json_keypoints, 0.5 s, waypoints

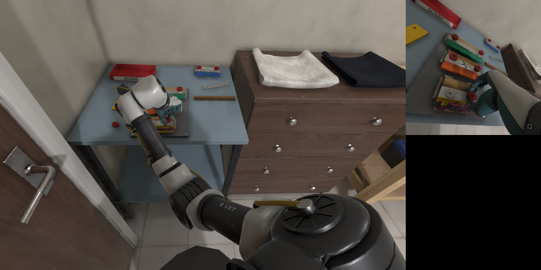R 577 -307 56, 0 0 -100, 59 -81 0, 18, tips 15 31 124, 24 64 125, 6 64 125, -10 41 57, -21 41 52. Base. Head -39 44. Camera 86 -54 556, 51 -45 -73, -63 -77 4
{"arm": {"points": [577.7, -307.1, 176.1, 566.1, -291.5, 56.1, 588.5, -322.3, 56.0], "thumb": [15.2, 30.9, 123.7], "index": [23.7, 63.9, 125.2], "middle": [6.0, 64.0, 124.5], "ring": [-9.6, 41.0, 57.4], "little": [-21.4, 40.8, 51.8]}, "base": [0.0, 0.0, 0.000], "head": [-0.688, 0.771]}

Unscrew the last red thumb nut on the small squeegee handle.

{"arm": {"points": [578.5, -307.2, 176.1, 566.6, -309.3, 56.2, 589.5, -306.5, 56.1], "thumb": [16.6, 46.7, 118.8], "index": [22.5, 55.5, 123.0], "middle": [5.9, 57.5, 122.1], "ring": [-10.6, 41.9, 56.5], "little": [-21.1, 40.8, 51.6]}, "base": [0.1, 0.0, 0.000], "head": [-0.686, 0.772]}
